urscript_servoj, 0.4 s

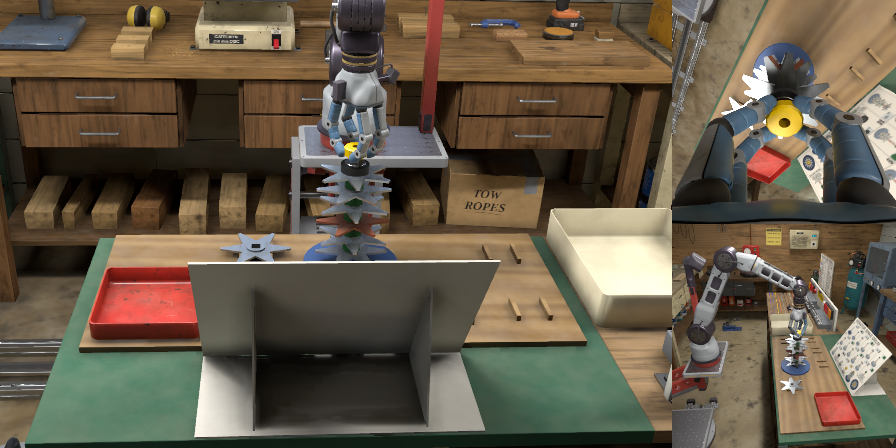R joints 5 20 97 0 63 -43, 810 -48 252, 1 0 -100, 80 61 1, 16, tips 20 -15 146, 18 17 145, -18 16 146, -18 -14 145. Torso joints 422. Base. Camera 2215 -193 844, -88 7 -47, 6 100 3
servoj([0.0903, 0.3408, 1.6985, 0.0023, 1.0938, -0.7425])
rq_move(222)
set_thumb([0.020, -0.015, 0.146])
set_index([0.018, 0.017, 0.145])
set_middle([-0.018, 0.016, 0.146])
set_ring([-0.018, -0.014, 0.145])
set_torso([0.422])
set_base([0.000, 0.000, 0.0000])

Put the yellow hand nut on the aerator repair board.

servoj([0.0918, 0.3425, 1.6927, 0.0085, 1.1051, -1.6790])
rq_move(252)
set_thumb([0.018, 0.004, 0.137])
set_index([0.018, -0.012, 0.131])
set_middle([-0.018, -0.012, 0.132])
set_ring([-0.018, 0.012, 0.132])
set_base([0.000, 0.000, 0.0001])
